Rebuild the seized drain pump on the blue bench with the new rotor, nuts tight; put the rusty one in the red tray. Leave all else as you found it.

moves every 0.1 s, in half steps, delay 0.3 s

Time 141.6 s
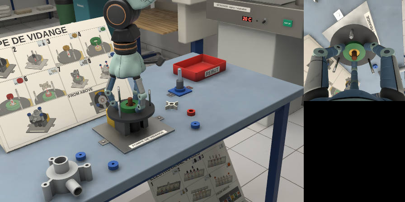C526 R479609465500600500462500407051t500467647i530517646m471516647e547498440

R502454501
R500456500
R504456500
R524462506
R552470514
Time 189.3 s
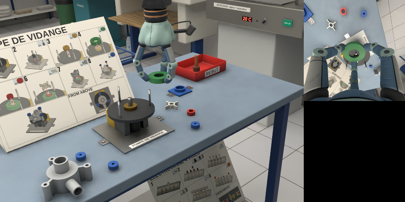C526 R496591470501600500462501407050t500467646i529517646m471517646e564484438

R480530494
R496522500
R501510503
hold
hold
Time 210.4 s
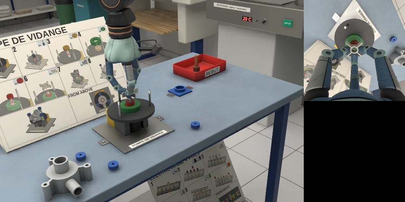C526 R476599466500600500439500421012t500482646i516509646m495503645e549496439

R500512500
R500512500
R500512500t500507497i493492496m501499499
R500510500
R500506500
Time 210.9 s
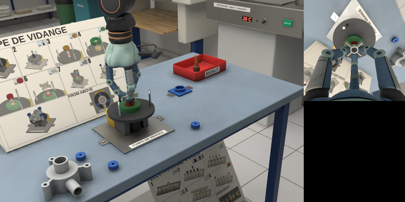C526 R476603466500600500439500421012t500482646i516509646m495503645e548497440

hold
R500502500
hold
Rt500506498i494493497m501499500
Rt500503499i497497499
Rt500499500i501500500m499500500
Rt500497500i502501500m498502500
Rt500495500i504502500m496503500
Rt500490500i509505500m484509500
Rm485509501
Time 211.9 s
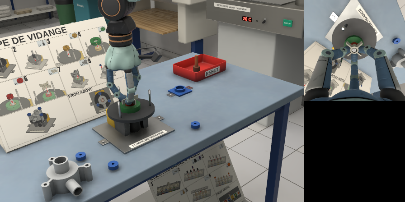C526 R476604466500600500439500421013t500481646i516510646m494503646e547498440

Rt500497500i504502500m487507501
hold
Ri499499500
hold
hold
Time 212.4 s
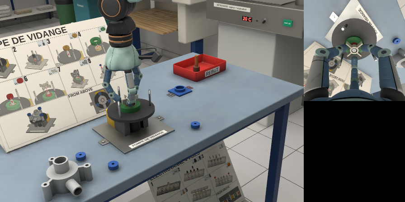C526 R476604466500600500439500421038t500471646i525514646m479512646e547498440

R500482500t500497500i502501500m497502500
R498464499500502500500
R491458484500510500500
R478462464500518500500i501501500
R462474435501526498500
R446484413501530498500
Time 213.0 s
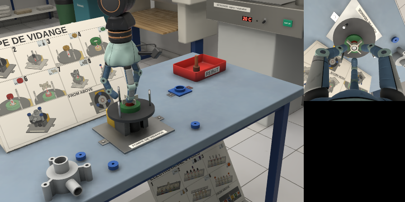C526 R476601466500600500439500421042t500471646i525514646m475515647e548497439

R440492400500530500500
R436496394500530500500
R435500391498530499500
R436504394497530501500
R437512397499530502500
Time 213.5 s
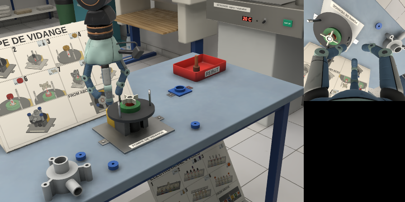C526 R465594448500600501422501437044t500470646i526515646m474515647e544498431

R440520400499530502500
R449532417500530500500
R462540439500532500500
R477540466499532502500
R492532485499528502500
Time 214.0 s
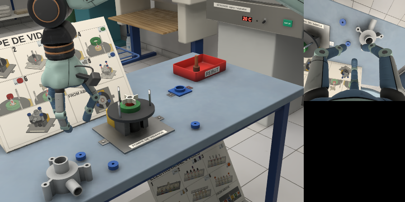C526 R448596419501600500407501462044t500470646i526515646m474515647e531511418

R497518496499516502500
hold
hold
R502500501500500500500
hold
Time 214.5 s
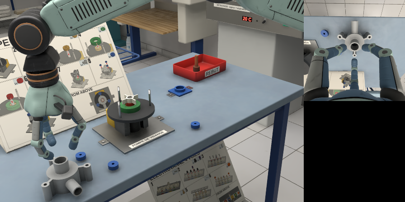C526 R442605410501600500401501486044t500470646i526515646m474515647e526520413

R500502500
R500516500
R500530500
R499534502
R500534500500498500500
R500530500
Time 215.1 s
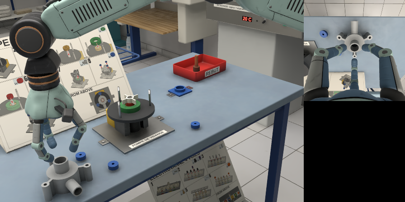C526 R442607410500600500401500486044t500470646i526515646m474515647e526520413

R500524500
R500514500
hold
hold
Rt500504500i496498500m504497500
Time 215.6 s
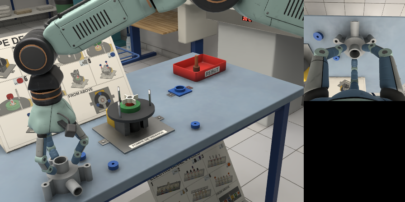C526 R442615410501600500401500486044t500470646i526515646m474515647e524524413

hold
Rt500504500i496498500m504497500
Rt500504500i496497500m505497500
Rt500504500i496497500m505498500
Rt500504500i496497500m505498500
Rt500504501i500501500m501500500
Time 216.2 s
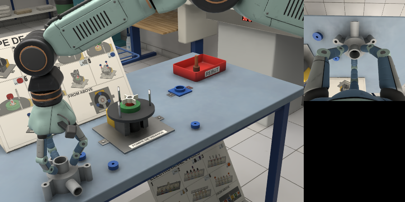C526 R442615410500600500401500486035t500474646i522513646m478512647e524524413

Rt500503499i495497498m506497498
Rt500508496i487493494m513493493
Rt500513493i480488489m520488489
R500498500t500514493
R500482500
R500460500m518490490
R503436504t500513494
R507418508
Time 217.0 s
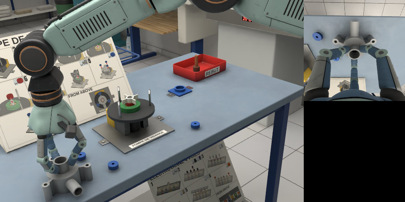C526 R442615410500600500401500486027t500478646i519511646m482510646e524524413

R516404522
R525398538
R539406559
R552422577500502500500
R560450588
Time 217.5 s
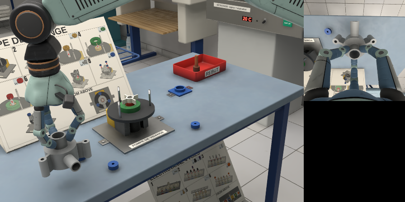C526 R443597412500600500401500486027t500478646i519511646m482510646e529515414

R562470596m519491490
R565486600
R566496602
R565502600
R562506596
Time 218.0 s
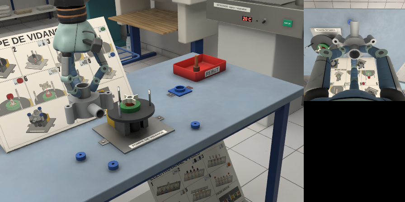C526 R457579433499600500401499486027t500478646i519511646m482510646e542497424

R555510583
R544512566
R530516543
R516516525
R506510510
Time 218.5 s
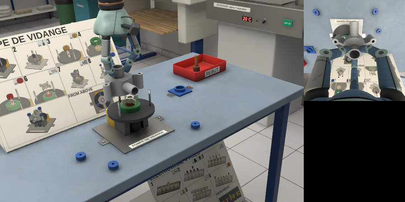C526 R474580459500600499401499487027t500478646i519511646m482510646e554490434

hold
R500500500
hold
R500500500
R498504499
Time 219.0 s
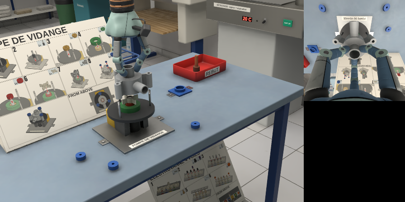C526 R479583466500600500401500486027t500478646i519511646m482510646e555489437

R498508499500502500500
R498510499
R500512500
R500512500
R500512500
R500510500
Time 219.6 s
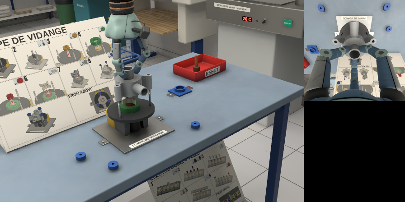C526 R479585466500600500401500487027t500478646i519511646m482510646e555490437

R500510500
R500512500
R500512500
R499510502
R499510502
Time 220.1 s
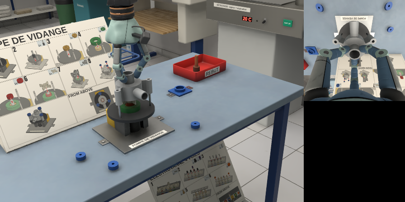C526 R479588466500600500401500487027t500478646i519511646m482510646e554491438

R500510500
R500510500
R500512500
R502512501
R502510501
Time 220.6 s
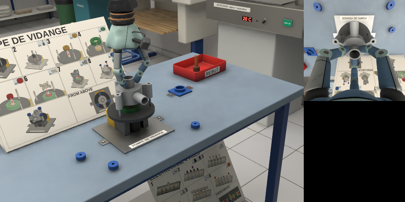C526 R478591466500600500401500487027t500478646i519511646m482510646e553492438

R500510500
R500512500
R500512500m518491491
R500498500
hold
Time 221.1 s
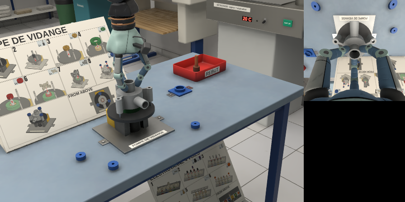C526 R479594466500600500401500487027t500478646i519511646m482510646e552493438

hold
hold
hold
hold
hold
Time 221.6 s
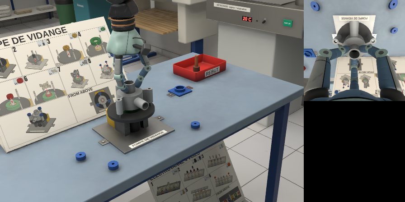C526 R479594466500600500401500487027t500478646i519511646m482510646e552493438

R499500502
R499498502
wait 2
R500504500
R500510500
R499512502
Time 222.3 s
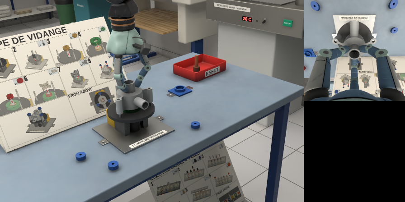C526 R478594466500600500401500487027t500478646i519511646m482510646e552493438

R499512502
R500510500
R500512500
hold
hold
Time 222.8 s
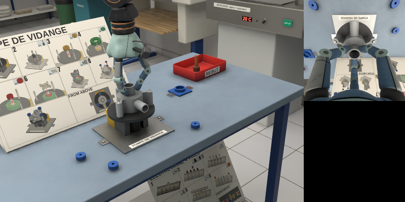C526 R478597466500600500401500487027t500478646i519511646m482510646e551494439

hold
R500504500t500509496i487492494m511494495
Rt500502499i497498499m503499499
Rt500498500i501501500m499501500
Rt500496500i503502500m497502500
Rt500496500i504502500m496502500
Rt500497500
Ri502501500m496502500
Ri501501500m497502500
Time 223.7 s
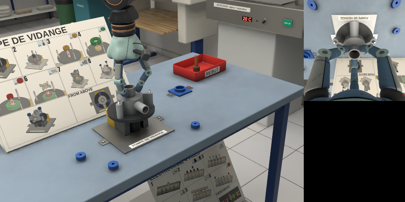C526 R478598466500600500401500487031t500475646i521512646m481511646e551494439

Rt500499501i501501500
hold
hold
R500482500t500501500i499500500m501500500
R499464497500498500500t500505498i493497498m506497498
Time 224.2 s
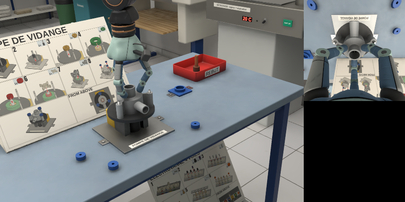C526 R478598466500600500401500487040t500472646i525514646m476514646e550494439

R498456487500486500500t500503500i497499500m503499500
R494456472500474500500t500505498i494497498m506496498
R487468439500462500500t500498501i502501501m498501501
R481482411500454500500t500499501i501500501m499501501
R476494390500448500500
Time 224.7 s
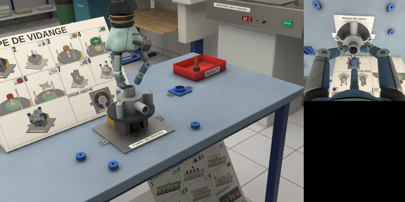C526 R478591464500600500402500480033t500475646i521513646m479512646e552492438

R474504382500448500500
R476526388500450500500
R479554398498450499500
R483582425498450499500
R487598448499450502500
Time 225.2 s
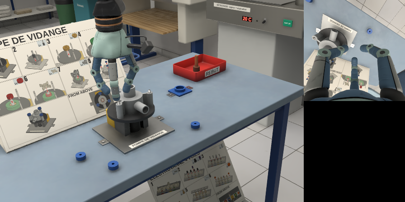C526 R472588438500600501420500440035t500474647i522513647m478513647e552489428

R492594469499450502500
R497580485499450502500
R500560496499450502500
R500538500499454502500
R499518502500472500500
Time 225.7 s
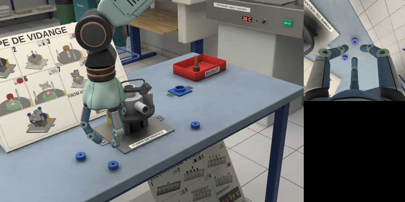C526 R469611422500600500457500410035t500475647i522512647m478513647e541498421

R499506502
R500502500500498500500
hold
hold
R502512501
